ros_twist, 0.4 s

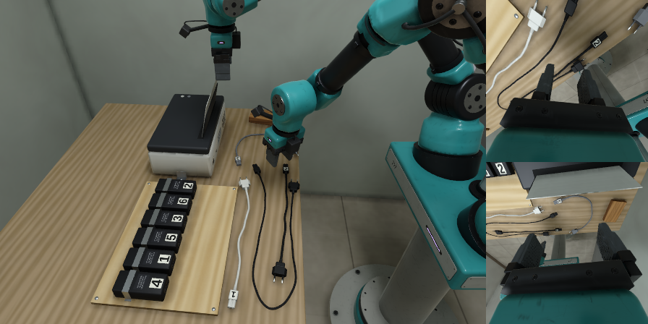R 686 -233 308, 0 0 -100, 0 -100 0, 94. L 534 -67 124, 9 -13 -99, -83 -55 0, 42. Camera 621 624 695, 2 -76 -65, -100 -1 -2

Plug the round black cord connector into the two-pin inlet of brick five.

right_twist: {linear: {x: 0.000, y: 0.000, z: 0.000}, angular: {x: 0.00, y: 0.00, z: 0.00}}
right_gripper: {position: 0.094}
left_twist: {linear: {x: -0.043, y: -0.092, z: -0.088}, angular: {x: -0.12, y: -0.05, z: -0.72}}
left_gripper: {position: 0.042}
